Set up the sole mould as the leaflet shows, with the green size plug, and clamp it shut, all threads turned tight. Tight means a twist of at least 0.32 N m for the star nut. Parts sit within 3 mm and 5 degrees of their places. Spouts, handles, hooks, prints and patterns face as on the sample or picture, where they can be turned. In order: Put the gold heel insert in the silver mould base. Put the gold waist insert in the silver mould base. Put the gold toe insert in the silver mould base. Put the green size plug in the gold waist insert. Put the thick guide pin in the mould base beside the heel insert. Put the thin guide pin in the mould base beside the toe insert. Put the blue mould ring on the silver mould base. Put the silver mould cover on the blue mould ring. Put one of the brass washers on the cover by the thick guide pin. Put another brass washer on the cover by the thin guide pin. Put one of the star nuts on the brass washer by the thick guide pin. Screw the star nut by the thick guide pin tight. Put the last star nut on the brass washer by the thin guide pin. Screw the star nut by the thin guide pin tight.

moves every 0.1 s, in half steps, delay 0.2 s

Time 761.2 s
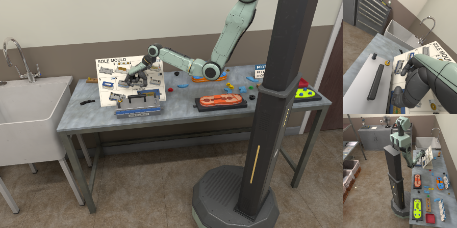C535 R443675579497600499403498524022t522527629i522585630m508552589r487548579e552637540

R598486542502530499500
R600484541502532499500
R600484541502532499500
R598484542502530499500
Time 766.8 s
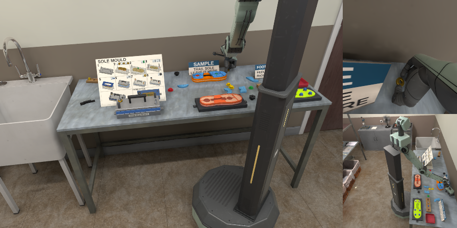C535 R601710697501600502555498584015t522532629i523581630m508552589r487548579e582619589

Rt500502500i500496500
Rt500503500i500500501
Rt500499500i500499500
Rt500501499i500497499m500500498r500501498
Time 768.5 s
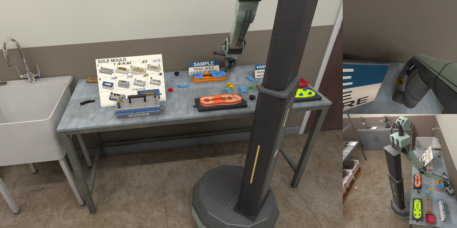C535 R601706696501600501555499584011t523535629i524576631m508553577r487550568e581622585

R467444467500496500500
R454454454500492500500
R441464441497488499500
R432474430497486499500
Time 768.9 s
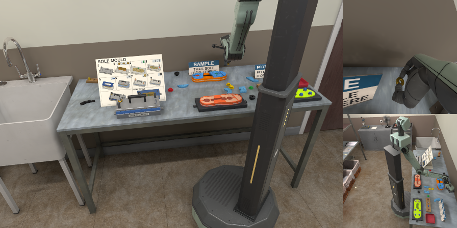C535 R596692691501600502554498584011t523535629i524576630m508554576r486552568e578629574

R427482423498484501500
R424488422498484501500
R426492424498484501500
R426494424498484501500
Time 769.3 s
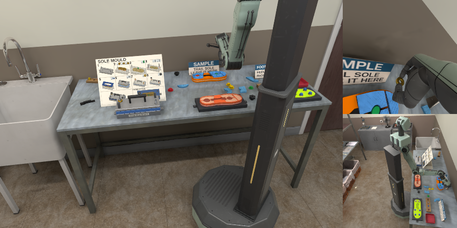C535 R581686676501600502545498590011t523535629i524576630m508554576r486552568e575636558

R426496421498484501500
R426496421498484501500
R424494422498484501500
R426494424498484501500
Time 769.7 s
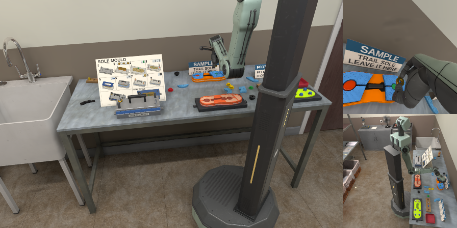C535 R565685659501600502534498594011t523535629i524576630m508554576r486552568e574639542

R426496424498484501500
R424496422498484501500
R424496422498484501500
R424496422498484501500
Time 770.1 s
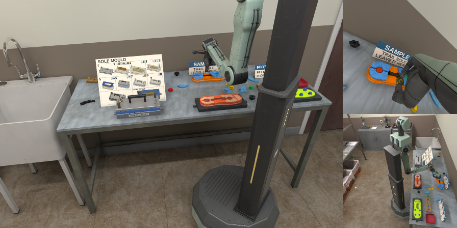C535 R549683642501600502522498597011t523535629i524576630m508554576r486552568e576640529

R426496424498484501500
R427494423498484501500
R424494422497482502500
R424496422497482502500
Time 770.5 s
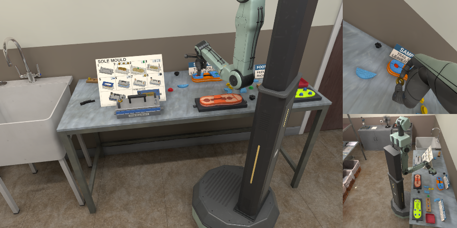C535 R533682625501600502511498599011t523535629i524576630m508554576r486552568e580640522

R424496422498484501500
R426494424498484501500
R424494422498484501500
R424496422498484501500
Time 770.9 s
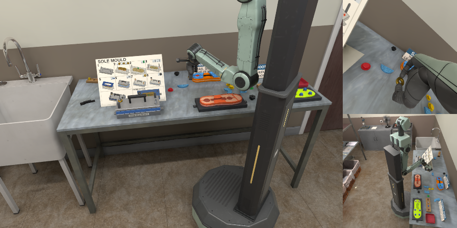C535 R517680608501600502499498600011t523535629i524576630m508554576r486552568e584640521

R424496422497484502500
R426494424497484502500
R424494422498482501500
R424494422498482501500
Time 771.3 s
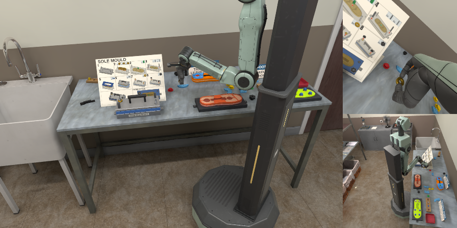C535 R501679591500600502487498599011t523535629i524576630m508554576r486552568e584640524

R424496422498484501500
R424496422498484501500
R424498422498484501500
R427500426497484502500
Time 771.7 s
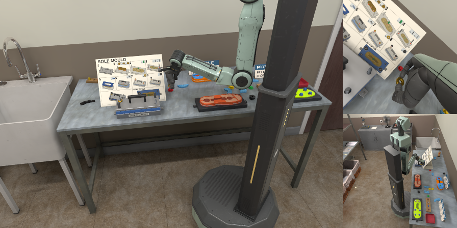C535 R484678575500600502475498597011t523535629i524576630m508554576r486552568e577640527

R433502431497486499500
R447508446497488499500
R469518470
R488522489
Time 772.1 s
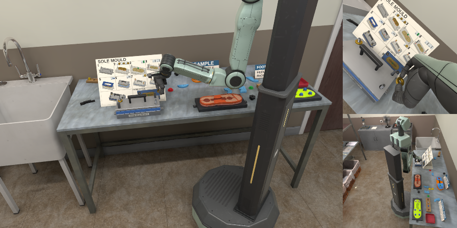C535 R470678559500600502465498594011t523535629i524576630m508554576r486552568e568640527

hold
R502504499
hold
hold
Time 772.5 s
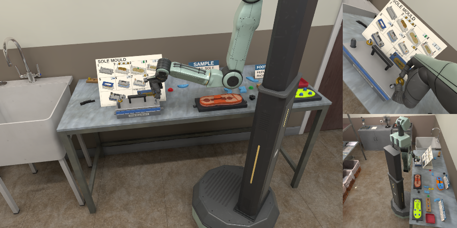C535 R467681557500600501463499593011t523535629i524576630m508554576r486552568e567640527

R499510498
R498520497499500503500
R499522498
R500520500
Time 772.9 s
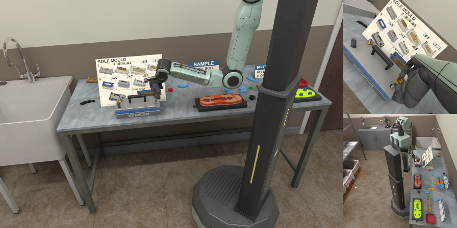C535 R467683556499600501463499593011t523535629i524576630m508554576r486552568e568640527

R500516500
R500512500
R500514500
R500518500
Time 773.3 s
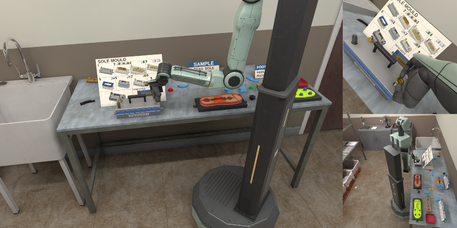C535 R467687556499600501463499593011t523535629i524576630m508554576r486552568e568640527

R500520500
R500520500
R500518500
R500512500
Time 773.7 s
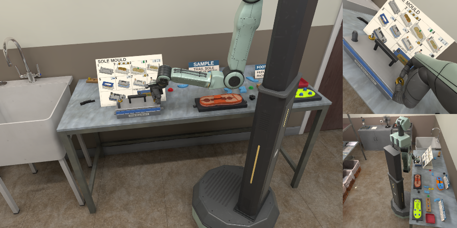C535 R467691556499600501463499593011t523535629i524576630m508554576r486552568e569640527

R500506500
hold
hold
Rt500503499i501495498
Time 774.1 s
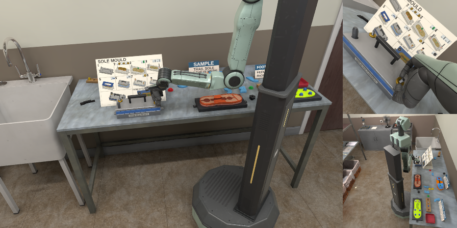C535 R467693556498600501463499593011t523535629i524576630m508554576r486552568e569640527

Rt500501499i500498499
Rt500499500i500501500
hold
Rt500499500i500501500
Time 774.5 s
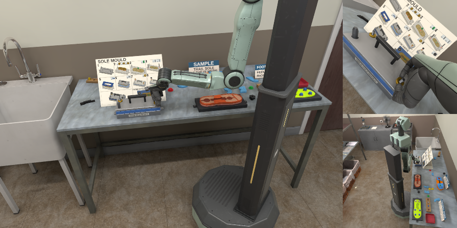C535 R467693556498600501463499593012t523534629i523577631m508554576r486552568e569640527

Rt500499500i500501500
Rt500496500i500503499
Rt500493501i499507500m500499504r500498503
Rt500495500i499506500m500498508r501497507
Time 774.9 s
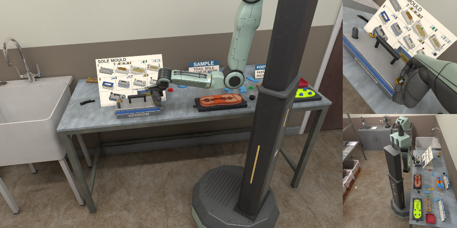C535 R467693556498600501463499593015t523532629i523579630m508554576r486552568e569640527

Rm500498509r501497508
Rm500500507r500499507
R500494500m500500505r500500505
R500486500m500500504r500500503
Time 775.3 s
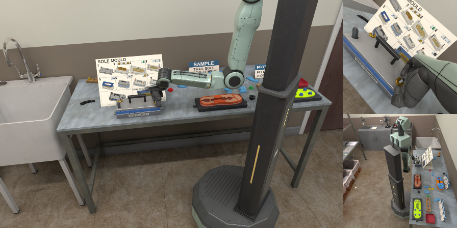C535 R467693556498600501463499593022t523527629i522585630m508552585r487549576e569640527

R500476500
R500466500
R500468500r500500501
R500476500
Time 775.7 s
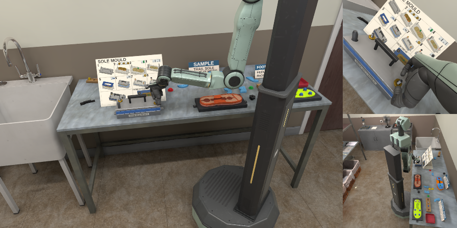C535 R467688556498600501463499593022t523527629i522585630m508552589r487549579e569640527

R500486500
hold
hold
hold
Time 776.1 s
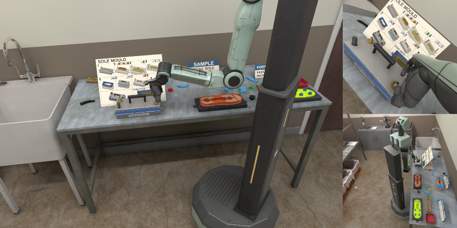C535 R467685556498600501463499593022t523527629i522585630m508552589r487549580e568640527

Rt500500501i500501502
Rt500494510i498509512
Rt501480518i497524518
Rt501469517i498531514
Rt500469508i500524505
Rt497481501
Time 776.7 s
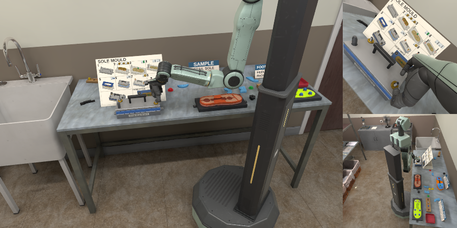C535 R467685556498600501463499593045t523514644i520604647m508552589r487549580e568640527

Ri500507499
Rt497496499
hold
hold
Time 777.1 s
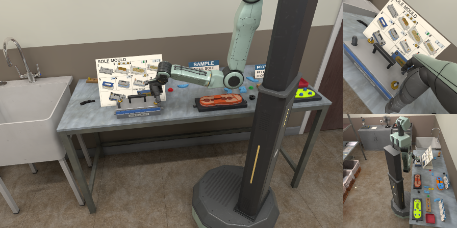C535 R467685556498600501463499593080t521489648i520624649m508552589r487549580e568640527

hold
R500486500t500508501i500497501
R502472503500502500500t500512501i500493501
R509460518500504500500t500513501i500490502
R521456536501504497500t500511500i500490500
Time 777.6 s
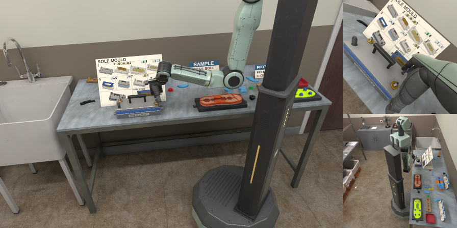C535 R467683556498600501463499593077t520492648i520624649m508552589r487549580e568640527

R536464560t500511500i500490500
R548476579502502499500t500511500i500490500
R553484587503502498500t500511500i500490500
R553490587t500511500i500490500
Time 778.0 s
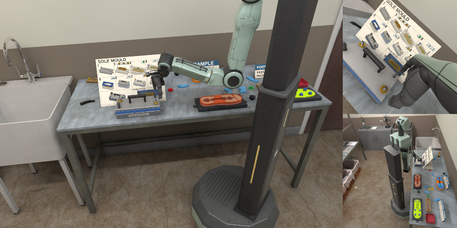C535 R473675566499600501465499594054t520507649i520609650m508552589r487549580e571640528

R551492588503500498500t500509500i500490500
R551494588t500502500i500490500
R550496589503500498500t500502500i500495500
R550498589505500497500t500498500i500499500
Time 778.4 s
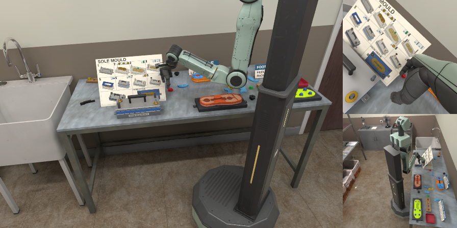C535 R484672586501600502466499594036t520519649i520596650m508552589r487549580e575640527

R546502591t500504500i500497500m500500499r500500499
R541504595t499500500i500499500m499500500r500499500
R536506598503502498500t500501500i500499500
R532510598t500505499i500495499m500500499r500500499
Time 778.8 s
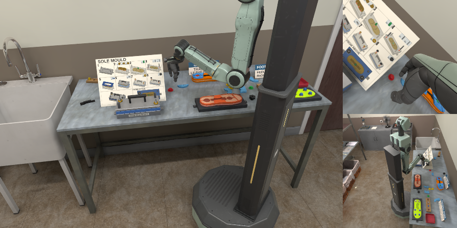C535 R495672606502600503465498594032t520520649i520591650m508552589r487549579e574640529

R526514600502502499500t500501500i499499500m500500501r500501500
R520518599t500502500i500498500m501500500
R514522600500502500500t500498500i500502500m500500501r500500501
R507524600t500499500i500501500
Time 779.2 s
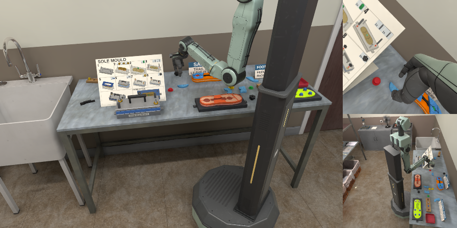C535 R502675628503600503466498594029t519523648i520589650m508552589r487549579e568639537

R498528601501504502500
R492532600501504502500
R489534597499504503500
R485534595
